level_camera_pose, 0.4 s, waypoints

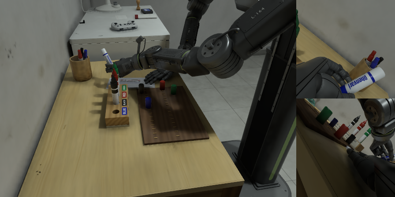R 50 488 853, -31 91 -26, -71 -41 -57, 25, tips 46 87 63, 23 121 81, 4 129 86, -15 122 82, -34 103 72. L -158 367 839, -61 29 73, 72 -18 67, 15, tips 11 -26 104, 20 -53 105, 5 -54 105, -9 -36 47, -18 -35 43. Base. Camera 1195, -1 54 84, 100 1 0
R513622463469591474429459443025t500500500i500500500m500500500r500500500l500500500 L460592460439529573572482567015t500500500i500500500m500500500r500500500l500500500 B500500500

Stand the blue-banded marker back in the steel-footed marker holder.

R513622463469592474429460443024m500498501r500499501 L460592460438529573571482568001t502483494i499506498m500509496 B501500500
